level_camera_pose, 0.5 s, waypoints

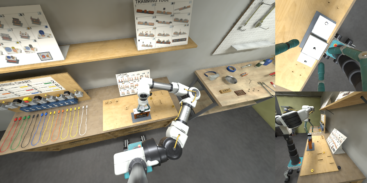R 41 791 317, 1 100 -2, 18 -2 -98, 61, tips 0 -62 200, 21 12 199, -20 12 200. Base. Camera 1076, 0 84 54, 100 0 0
R510698329501600498518498402061t500500500i500500500m500500500 B500500500

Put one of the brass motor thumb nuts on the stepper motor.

R513696330502600498518498402061t500507499i503501500m496502500
